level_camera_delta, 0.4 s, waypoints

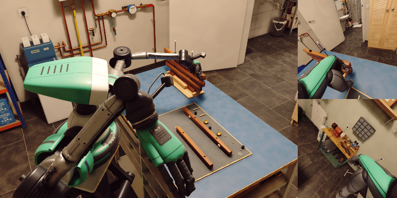R 25 504 411, 0 100 1, 70 1 -72, 96, tips 15 -12 123, 21 106 124, 4 106 125, -13 107 122, -28 104 102. L 269 872 1422, 36 93 -11, -30 0 -95, 15, tips 15 -26 125, 15 -68 125, 6 -44 74, -10 -41 66, -21 -39 60. Base. Camera 1096, -3 58 81, 100 5 0

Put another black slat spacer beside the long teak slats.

R498498504500500500500 L499500503500500499501t500500499i500500500m500500500r500500500l500500500 B509491500
